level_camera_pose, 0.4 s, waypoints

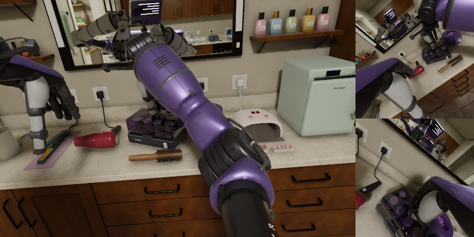R -143 374 891, 0 100 7, 5 -7 100, 18, tips 27 62 217, 37 108 220, 7 105 220, -22 101 213, -49 105 191. L -383 272 560, 0 100 0, 2 0 -100, 168, tips 26 19 216, 37 -182 218, 7 -183 219, -22 -184 213, -49 -181 180. Camera 1394, -4 44 90, 100 8 0
R464593473500600507505493600018t500500500i500500500m500500500r500500500l500500500 L404568390500600500502500400168t500500500i500500500m500500500r500500500l500500500

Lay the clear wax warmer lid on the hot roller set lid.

R464588473500600507505493600069t500468500i499526500m501520499r501523500l500528500
